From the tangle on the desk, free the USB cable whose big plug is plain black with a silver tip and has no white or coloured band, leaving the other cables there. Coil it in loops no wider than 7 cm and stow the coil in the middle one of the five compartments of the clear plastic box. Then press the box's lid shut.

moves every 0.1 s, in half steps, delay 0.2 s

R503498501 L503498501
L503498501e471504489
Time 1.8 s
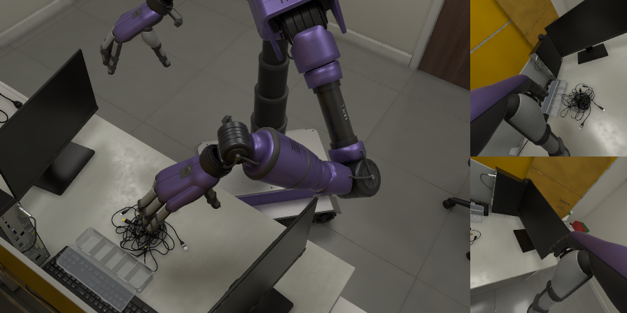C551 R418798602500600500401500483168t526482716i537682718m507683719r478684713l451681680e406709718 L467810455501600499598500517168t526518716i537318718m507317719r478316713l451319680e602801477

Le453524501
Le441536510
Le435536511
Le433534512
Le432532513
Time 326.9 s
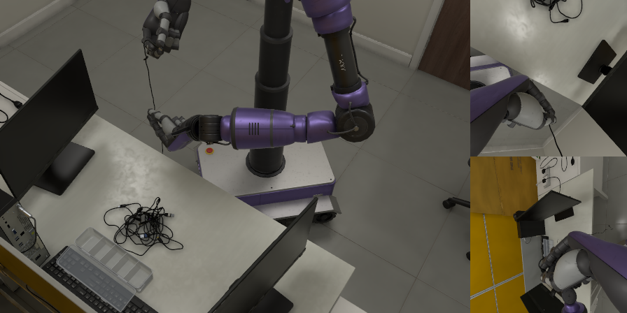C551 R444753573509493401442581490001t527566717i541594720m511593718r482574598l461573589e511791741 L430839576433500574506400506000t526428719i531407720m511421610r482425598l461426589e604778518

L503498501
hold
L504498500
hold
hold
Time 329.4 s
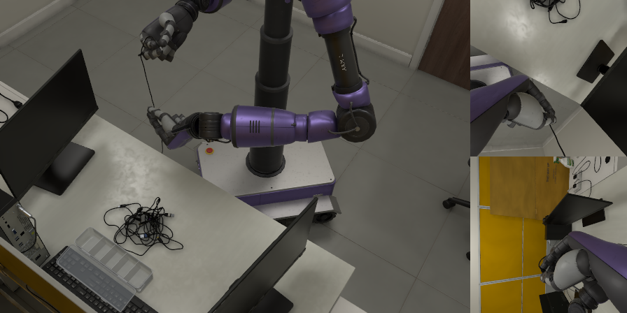C551 R445754574512468406415546473001t527566717i541594720m511593718r482574598l461573589e528792753 L430835576433501574506400506000t526428719i531407720m511421610r482425598l461426589e604777518

R511502496502510533500 L504492500
R510502497502508533500 L503492501
R510504497504508532500 L503492501
R509504500503508535500 L503494501
R508504498502508536500 L504494500
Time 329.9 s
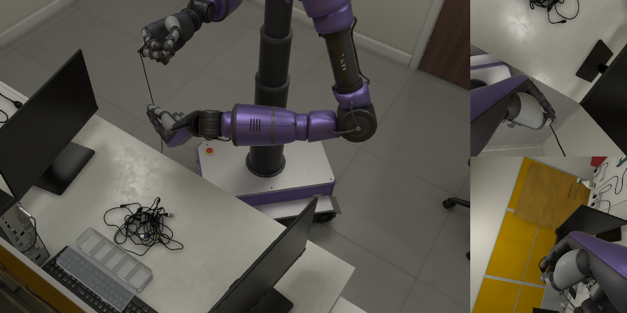C551 R447756573513475404403515483001t527566717i541594720m510593718r482574598l461573589e535792750 L430832576433500574506400506000t526428719i531407720m511421610r482425598l461426589e605777517

R506504499502506536500 L503494498
R503504498502506536500 L503494498
R502504499500504537500 L504496500
R503504498500504537500 L505496502
R502504499500504537500e462502482 L506496499
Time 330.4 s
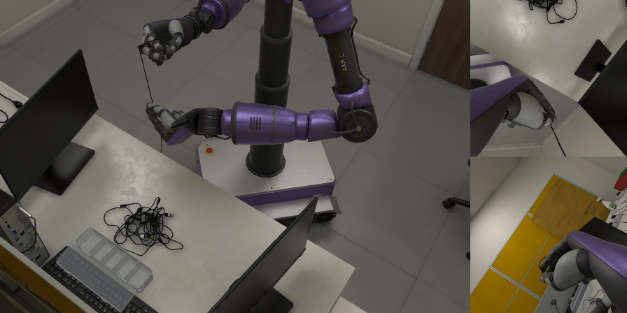C551 R448759573514480403402484489001t527566717i541594720m510593718r482574598l461573589e535792748 L430830576433500574506400506000t526428719i531407720m511421610r482425598l461426589e605777517

R502504499501504538500 L506498499
R502504499501502538500 L506500499
R497504499501502538500 L504500500
R496504500500502541500 L504500500
R497504499500502541500 L507500501
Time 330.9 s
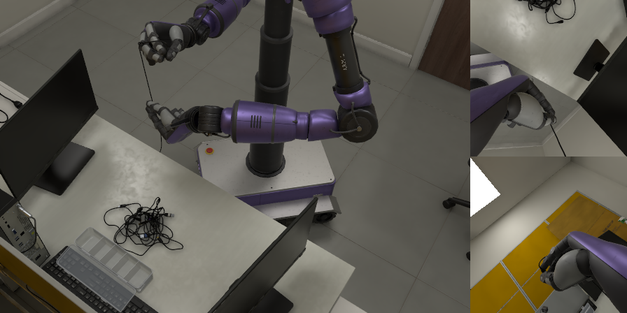C551 R448762572516484403411455493001t527566718i541594720m510592718r482574598l461573589e532793744 L430827576433500574506400506000t526428719i531407720m511421610r482425598l461426589e605777517

R496504497500502541500 L507502501
R495504498500502541500 L507504501
R491504500500502541500 L506504499
R490502499500500541500e427496477 L506506499
R492502498501500543500e422494475
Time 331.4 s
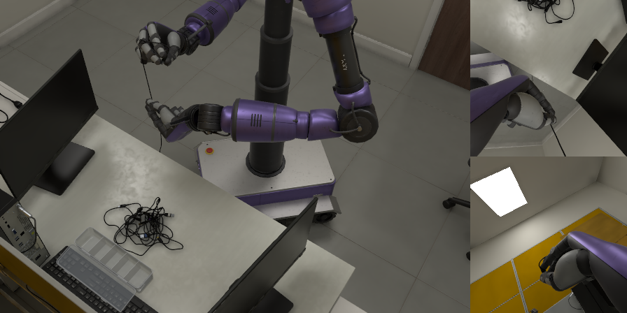C551 R446765572517486402428431498001t527566718i541594720m510592718r482574598l461573589e525793739 L430825576433500574506400505000t526428719i531408720m511421610r482425598l461426589e605776517

R491502496502500540500 L509510500
R488500500501500538500 L509510500
R491496500501498534500
R493492499504498528500
hold
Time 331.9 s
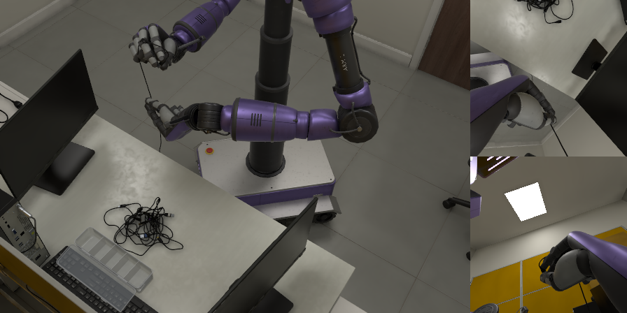C551 R444769572518487402451413502001t527566718i541594720m510592718r482574598l461573589e515792733 L429824576433500574506400505000t526428719i531408720m511421610r482425598l461426589e605776516

R499486498505498513500
hold
hold
R503486501507500505500 L509514500
R505488502508500498500 L509510500
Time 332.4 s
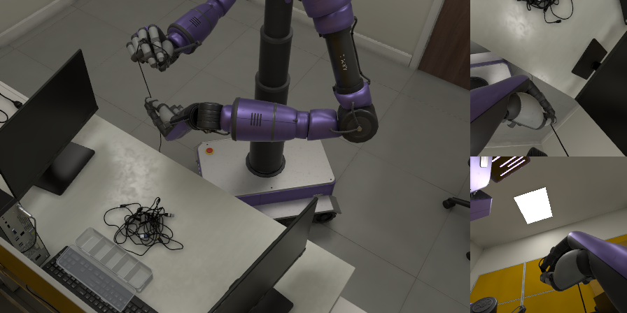C551 R443770572519487403455411503001t527566718i541594720m510592718r482574597l461573589e513792732 L429824576433499574506400505000t526428719i531408720m511421610r482425598l461426589e605776516

R510490501508498489500 L509504500
R512492500505498481500 L507500501
R512492500508500477500
R510490501510500474500 L503502501
R510488501511498471500
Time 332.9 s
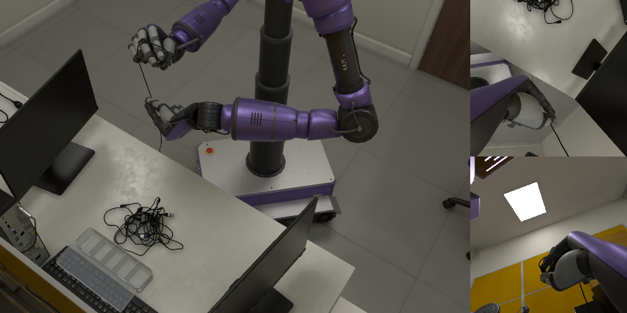C551 R444768572519486403441419500001t527566718i541594720m510593718r482574598l461573589e519793736 L430824576433500574506400506000t526428719i531407720m511421610r482425598l461426589e605776516

R510486501510498469500 L503504501
R507486501508500470500 L503504501
R506486499508500470500 L503506501
R507486496507500468500 L503506501
R505486497507500468500 L503506501
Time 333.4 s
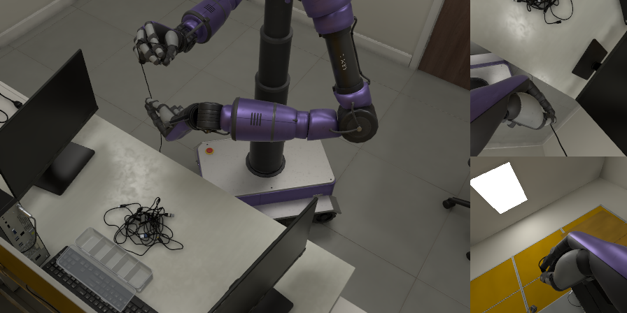C551 R446763571518489402418443492001t527566717i541594720m511593718r482574598l461573589e525793745 L429825576433500574506400506000t526428719i531407720m511421610r482425598l461426589e605777516

R507486496507500468500 L503508501
R509486495508500470500 L503508501
R510486497508500470500 L503506501
R506486499507500468500 L503506498
R506486499507498468500 L503506498
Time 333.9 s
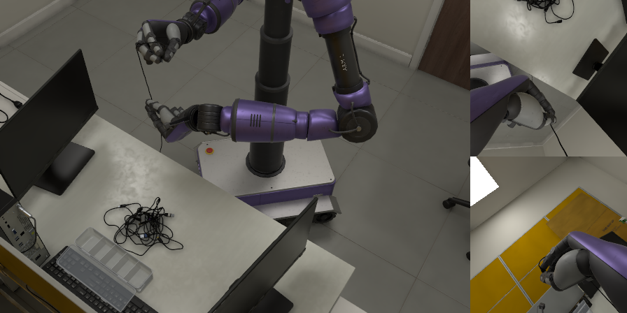C551 R447759570515490402405473488001t527566717i541594720m511593718r482574598l461573589e529792749 L429827576433500574506400506000t526428719i531407720m511421610r482425598l461426589e605777517

R507486496507498471500 L503508501
R505486497507500471500e474500494 L503508501
R505486497507500471500e470500492 L503508501
R503484498506498469500e466500489 L502508499
R502486499506498469500 L503506501
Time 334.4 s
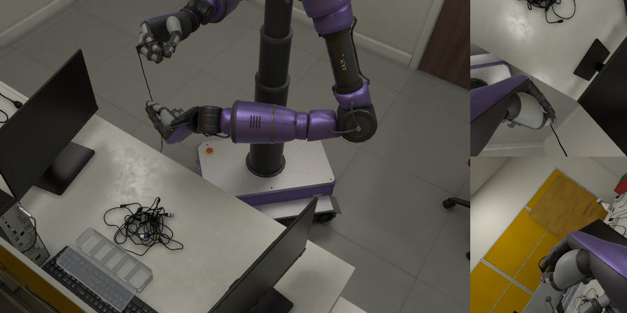C551 R447756570513492401401502486001t527566717i541594720m511593718r482574598l461573589e530792748 L430829576433500574506400506000t526428719i531407720m511421610r482425598l461426589e605777517

R499486498507498471500 L503506501
R501486497507498471500 L503506501
R499486498506498469500 L503506501
R497488499506498469500e448500476 L502506499
R496490500506498469500e443500477 L502506499
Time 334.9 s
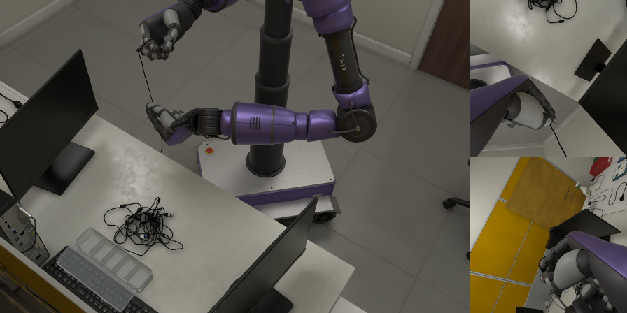C551 R446753569512493401408536487001t527566717i541594720m511593718r482574598l461573589e531793742 L430831576433500574506400506000t526428719i531407720m511421610r482425598l461426589e604777518

R493490504506496469500 L503506501
R493490508506496469500e425496485 L503504501
R492488511507496471500e405494498 L503504501
R491488517508498470500e391490506
R490484519507498468500e383486515 L503502501
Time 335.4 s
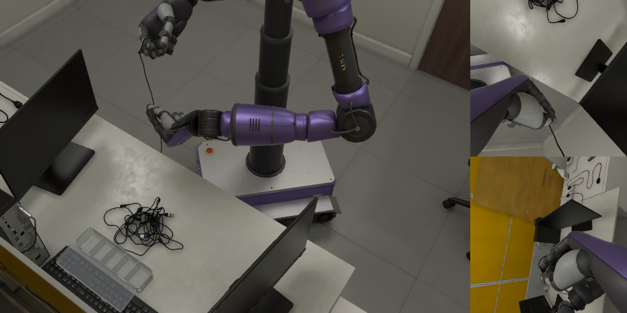C551 R444750571510494401424564488001t527566717i541594720m511593718r482574598l461573589e522793738 L430833576433500574506400506000t526428719i531407720m511421610r482425598l461426589e604777518

R492482523506496469500e383480520
R494484522505496472500e386478525 L503500501
R496490518504496479500e411480518
R498494513504496486500
hold
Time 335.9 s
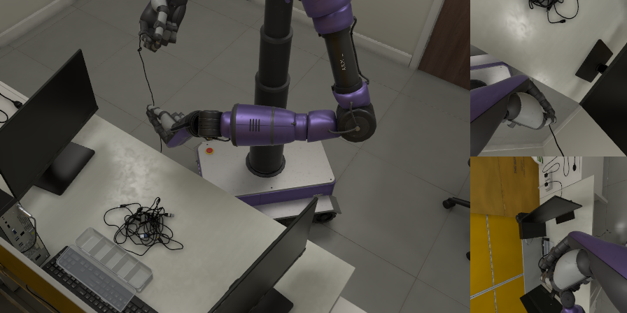C551 R441747577508496400444583492001t527566717i541594720m511593718r482574598l461573589e502790741 L430834576433500574506400506000t526428719i531407720m511421610r482425598l461426589e604777518

hold
hold
R503500501
hold
hold
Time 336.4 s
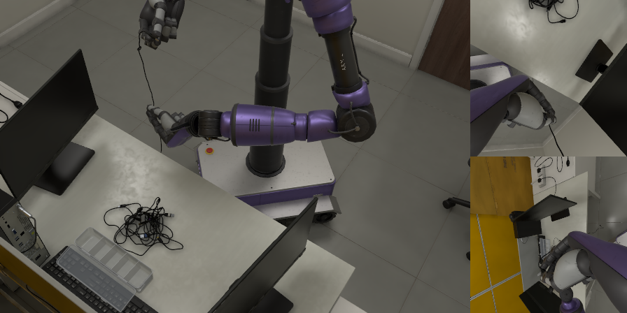C551 R441747578510497401448585492001t527566717i541594720m511593718r482574598l461573589e500789741 L430834576433501574506400506000t526428719i531407720m511421610r482425598l461426589e604777518

R505502502499500507500
R505506502497500515500
R505510502497500523500
R504510503496500530500 L503498501
R503510501495500532500 L502496499
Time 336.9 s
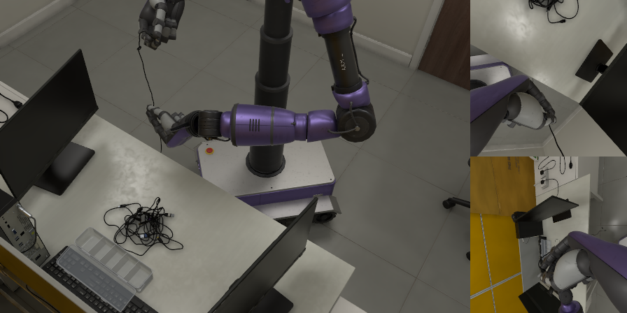C551 R441748578511496401439579491001t527566717i541594720m511593718r482574598l461573589e502789745 L430833576433500574506400506000t526428719i531407720m511421610r482425598l461426589e604777518

R501510502493500533500 L502494499
R501510502493500533500e499496535 L503494501
R501510502493502533500e499496531 L503494501
R504506503493502533500e502498524 L503492501
R506508503495502532500 L503492501
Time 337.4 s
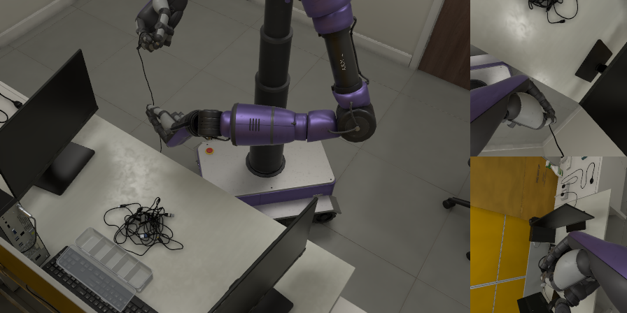C551 R441750578513496401419558487001t527566717i541594720m511593718r482574598l461573589e506789754 L430833576433501574506400506000t526428719i531407720m511421610r482425598l461426589e604777518

R508506502495502532500 L503492501
R508506502493502533500 L503490501
R508506502493502533500e509498511 L503490501
R508506502493502532500 L503490501
R508504502493502532500 L503490501
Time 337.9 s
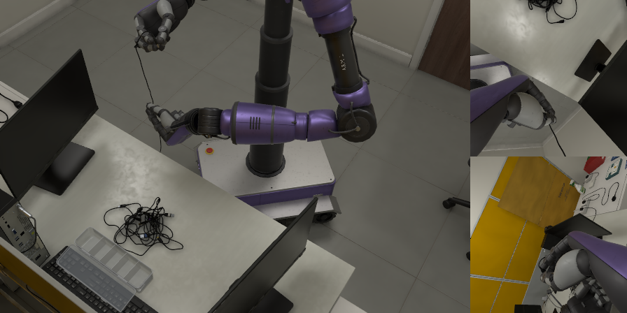C551 R442753578514495401404525485001t527566717i541594720m511593718r482574598l461573589e512789760 L430830576433501574506400506000t526428719i531407720m511421610r482425598l461426589e604777518

R508504502493502533500 L503490501
R505502502493502533500 L502490499
R505504502494504531500 L502490499
R504502500493502532500 L503490501
R504502500493502533500 L504490500
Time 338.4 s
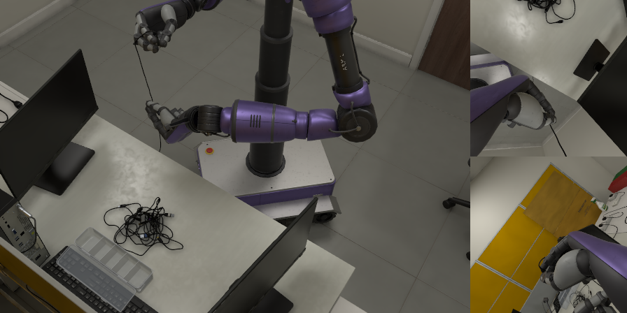C551 R443754578515494401401494485001t527566717i541594720m511593718r482574598l461573589e519790761 L429827576433501574506400506000t526428719i531407720m511421610r482425598l461426589e605777517

R503504501493502533500 L504490500
R503502501494502531500 L503492501
R503500501496502518500 L504496503
R502498499
R504498500501500502500
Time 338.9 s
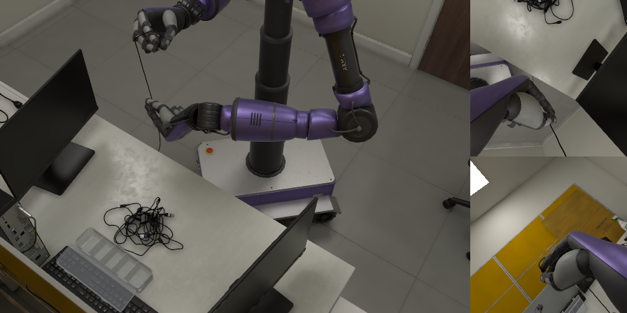C551 R443755578516493402407467487001t527566717i541594720m511593718r482574598l461573589e524791757 L429825576433501574506400506000t526428719i531407720m511421610r482425598l461426589e605776517

hold
hold
hold
R502500499497500515500 L504498500
R500502500494500531500e489506467 L504492500
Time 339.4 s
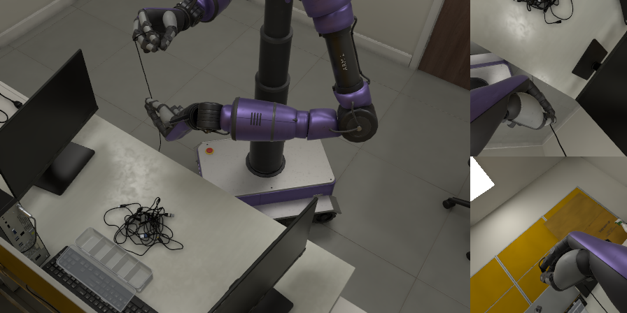C551 R443755578516493402406467487001t527566717i541594720m511593718r482574598l461573589e524791757 L429825576433500574506400506000t526428719i531407720m511421610r482425598l461426589e605776517

R499504498493500536500 L504492500
R499504498493500536500 L505492502e473506488
R497504499493502533500 L504492503e473506488
R497504499493502533500 L503492501e471508493
R497504499493500533500 L504494503e473510497
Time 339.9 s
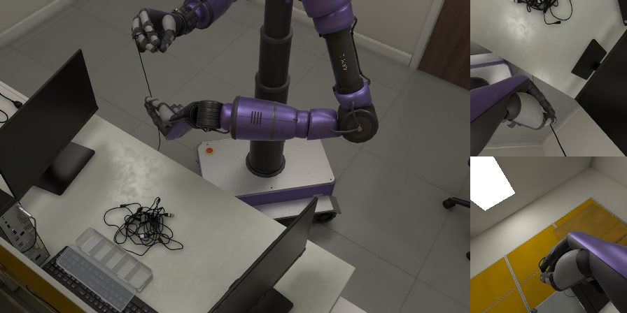C551 R442757578517492402420441491001t527566717i541594720m511593718r482574598l461573589e527792748 L429822576433501574506400506000t526428719i531407720m511421610r482425598l461426589e605776515

R496504497494500535500 L505494502e474510499
R494506497494500535500 L504496500e474510499
R494504497492500534500 L503496501e471510498
R492506498493500533500 L504498503e471510498
R495506496495500532500 L504498503e474510499
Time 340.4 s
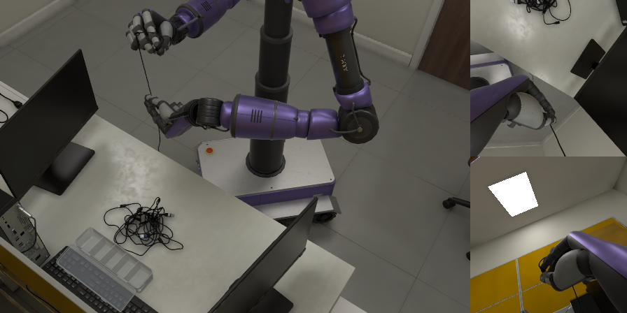C551 R441759578518490402442418497001t527566718i541594720m511592718r482574598l461573589e522793739 L429820576433501574506400506000t526428719i531407720m511421610r482425598l461426589e605776515

R495504498498500524500 Le474510499
R496500497498498517500 L504500500
L504500500
hold
hold
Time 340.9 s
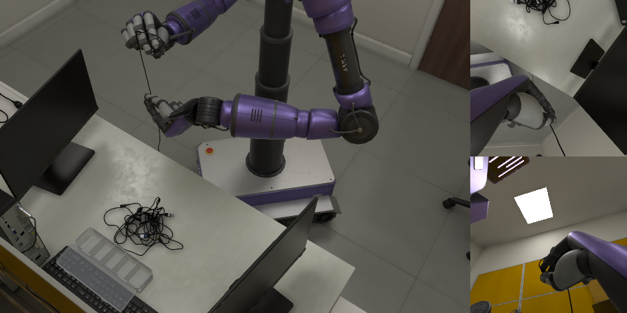C551 R439761577520490403458409501001t527566718i541594720m511592718r482574598l461573589e516792733 L429819576433500574506400506000t526428719i531407720m511421610r482425598l461426589e605776514

R504496503502500503500
hold
hold
Lt503468488i502525489
Lt502481492i500514493m500501504r500501503l501501502
